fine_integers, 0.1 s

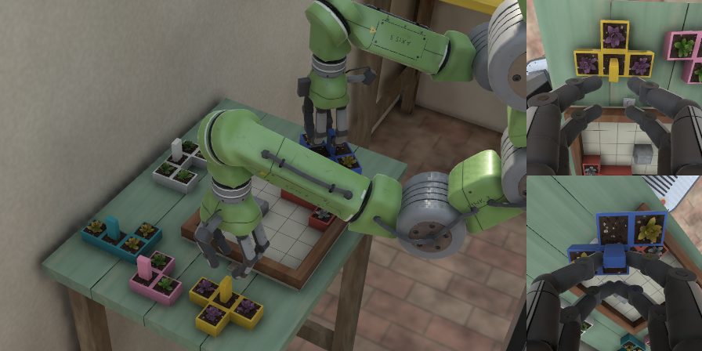R 381 -72 156, 0 -2 -100, -55 83 -2, 16, tips 18 -15 146, 18 17 146, -18 5 146, -18 -5 146. L 450 233 104, 0 0 -100, 98 -21 0, 25, tips 18 21 147, 18 -21 147, -18 -21 147, -18 21 147. Base. Camera 162 1021 1005, 22 -73 -65, -95 -31 3
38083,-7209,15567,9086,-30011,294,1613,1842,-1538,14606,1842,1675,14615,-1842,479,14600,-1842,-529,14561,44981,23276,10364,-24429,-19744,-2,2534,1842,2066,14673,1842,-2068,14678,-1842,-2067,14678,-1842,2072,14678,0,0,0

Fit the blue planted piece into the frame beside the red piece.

38855,-2044,15608,3385,-31155,115,151,1842,25,13900,1842,-683,13567,-1842,-1787,13278,-1842,1719,13262,44953,23276,10348,-24433,-19739,15,2555,1842,2063,14678,1842,-2104,14688,-1842,-2103,14688,-1842,2107,14687,0,2,1
